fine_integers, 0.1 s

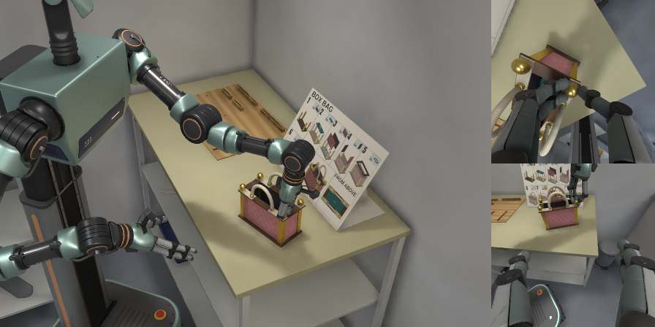R 412 -153 216, 50 71 -50, 82 -58 -1, 126, tips 0 -75 146, 12 74 147, -12 74 147. L 627 112 138, -14 6 -99, -1 -100 -6, 12, tips 0 15 145, 12 -14 145, -12 -14 146. Base. Camera 922 -1027 1251, -27 74 -62, 94 35 1
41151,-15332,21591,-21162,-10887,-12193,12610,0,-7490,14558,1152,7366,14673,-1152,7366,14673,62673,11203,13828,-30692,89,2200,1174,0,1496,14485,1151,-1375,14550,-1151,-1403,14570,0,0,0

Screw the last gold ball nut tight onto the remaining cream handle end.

41157,-15305,21603,-21166,-10897,-12201,12610,0,-7487,14560,1151,7360,14675,-1151,7360,14675,62563,11216,13824,-30085,7546,2406,0,0,596,14185,1151,-804,14367,-1151,-920,14379,-1,-9,1
